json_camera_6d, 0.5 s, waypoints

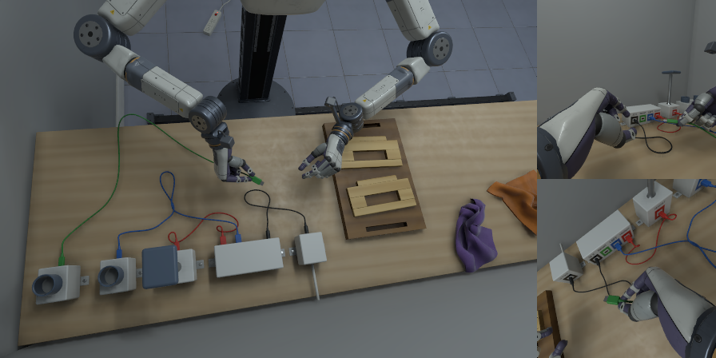R -57 -7 851, 71 29 64, -53 82 22, 0, tips 15 38 124, 16 53 126, 7 45 63, -10 42 57, -21 41 52. L 104 -23 848, -79 55 26, -16 -59 79, 12, tips 15 -27 124, 16 -66 125, 6 -43 73, -10 -40 64, -21 -39 58. Base. Camera 907, 13 -29 -95
{"right": {"position": [-0.057, -0.007, 0.851], "rotation": [0.458, 0.496, -0.738, -0.529, 0.819, 0.223], "gripper": 0.000, "thumb": [0.015, 0.038, 0.124], "index": [0.016, 0.053, 0.126], "middle": [0.007, 0.045, 0.063], "ring": [-0.010, 0.042, 0.057], "little": [-0.021, 0.041, 0.052]}, "left": {"position": [0.104, -0.023, 0.848], "rotation": [-0.593, -0.584, -0.555, -0.155, -0.593, 0.790], "gripper": 0.012, "thumb": [0.015, -0.027, 0.124], "index": [0.016, -0.066, 0.125], "middle": [0.006, -0.043, 0.073], "ring": [-0.010, -0.040, 0.064], "little": [-0.021, -0.039, 0.058]}, "base": [0.000, 0.000, 0.000]}

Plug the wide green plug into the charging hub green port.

{"right": {"position": [-0.056, 0.037, 0.859], "rotation": [0.248, 0.499, -0.830, -0.889, 0.458, 0.010], "gripper": 0.000, "thumb": [0.016, 0.046, 0.122], "index": [0.018, 0.043, 0.123], "middle": [0.007, 0.045, 0.063], "ring": [-0.010, 0.042, 0.057], "little": [-0.021, 0.041, 0.051]}, "left": {"position": [0.212, 0.038, 0.870], "rotation": [-0.525, -0.333, -0.783, -0.320, -0.776, 0.544], "gripper": 0.012, "thumb": [0.015, -0.027, 0.124], "index": [0.015, -0.067, 0.125], "middle": [0.006, -0.044, 0.075], "ring": [-0.010, -0.040, 0.066], "little": [-0.021, -0.039, 0.060]}, "base": [0.000, 0.000, 0.000]}
